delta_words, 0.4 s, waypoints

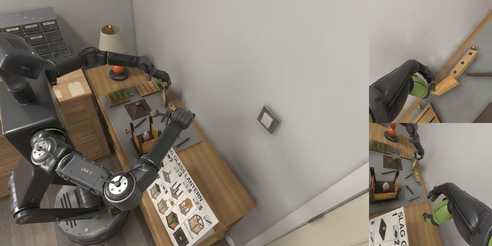R 41 787 594, -1 100 1, 18 -1 98, 41, tips 15 19 124, 24 75 126, 6 75 125, -10 41 66, -22 39 59. L -52 999 1065, 7 100 2, -98 7 -18, 5, tips 16 -37 122, 23 -57 124, 6 -58 123, -10 -40 64, -21 -39 57. Base. Camera 1130, 6 78 62, 100 -8 0

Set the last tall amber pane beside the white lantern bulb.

R right 0 open 1t500500500i500501500r500500500l501500499 L right 0 open 11t499506502i501495501m500495501r500500503l501500502 B500500500
